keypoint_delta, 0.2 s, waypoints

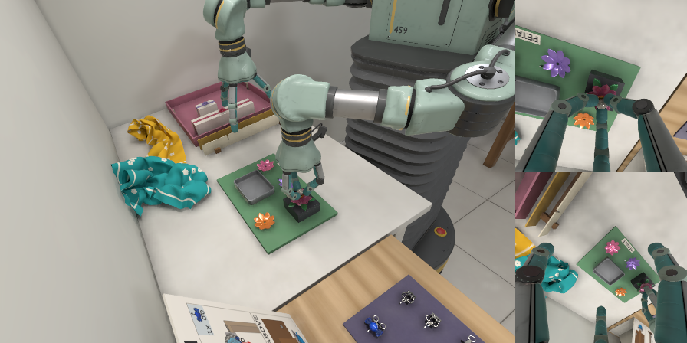R -86 365 670, 0 100 0, 71 0 -71, 142, tips 0 -82 147, 71 41 147, -71 41 147. L 34 486 475, 0 100 0, 97 0 -23, 11, tips 0 13 146, 10 -7 145, -13 -6 147. Base. Camera 562, -9 65 75, 99 14 0

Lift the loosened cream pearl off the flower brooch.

R500500500 L501500500488500501509500497t500492497i492504496m511508494 B500500500
